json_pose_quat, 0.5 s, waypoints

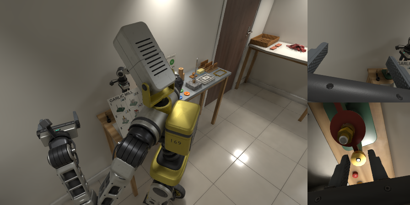R 488 -361 131, 0 0 -100, 83 -55 0, 35. L 396 219 439, 79 -62 -7, -62 -78 -8, 110. Base. Camera -168 489 898, 33 -70 -63, -91 -41 -3
{"right": {"position": [0.488, -0.361, 0.131], "rotation": [0.001, 0.882, 0.472, 0.000], "gripper": 0.035}, "left": {"position": [0.396, 0.219, 0.439], "rotation": [0.196, 0.681, -0.267, 0.654], "gripper": 0.110}, "base": [0.000, 0.000, 0.000]}

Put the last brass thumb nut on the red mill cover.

{"right": {"position": [0.487, -0.361, 0.141], "rotation": [0.001, 0.628, 0.778, 0.001]}}
